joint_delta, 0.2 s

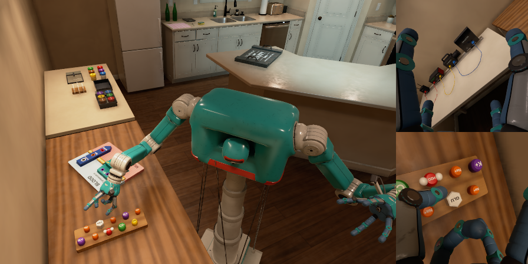R joints 3 35 3 113 25 -76 109, 472 -437 980, 63 -8 -77, -13 -99 0, 54, tips 0 -33 123, 94 0 110, 0 34 124, 17 0 79. L joints -14 37 61 123 -63 82 -129, 290 462 1253, 75 -65 -14, -66 -75 -3, 126, tips 0 73 123, 73 0 123, 0 -73 123, -73 0 123. Torso joints 585. Base. Camera 962 237 1904, -74 -35 -57, -45 89 3

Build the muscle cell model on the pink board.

R486490498473498537486501t500499500i500500500m500500500r500500501 B500500500
